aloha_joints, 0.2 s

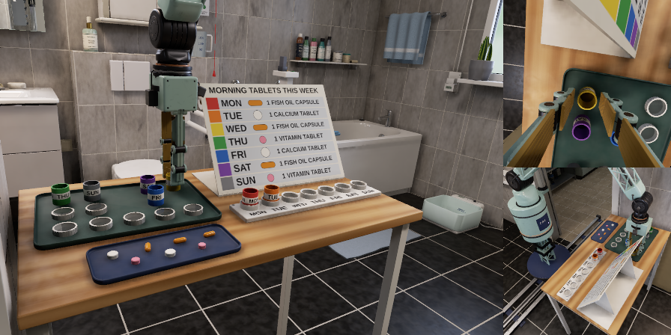R joints -4 54 87 0 39 -86, 910 59 51, 0 0 -100, -100 1 0, 50. Torso joints 151. Camera 52 356 356, 81 -50 -30, -51 -86 6
[-0.067, 0.940, 1.521, 0.001, 0.683, -1.499, 0.28, 0.151]

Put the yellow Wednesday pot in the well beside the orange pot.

[-0.067, 0.940, 1.521, 0.001, 0.683, -1.499, 0.15, 0.151]
